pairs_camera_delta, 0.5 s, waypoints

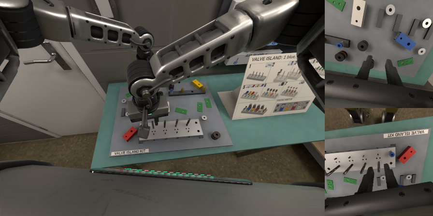R -41 55 399, 0 54 84, -98 18 -12, 26. L -67 -123 547, 0 54 84, -100 8 -5, 33. Base. Head 4 57. Camera 1330, 0 -54 -84

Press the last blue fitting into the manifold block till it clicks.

R: position x=+169 y=-46 z=+26 rotation rx=-0.3 ry=-15.5 rz=-24.5 | L: position x=+112 y=+4 z=+34 rotation rx=+0.3 ry=+0.2 rz=-0.1 | base forward=+0 left=+0 turn_left=+0.0
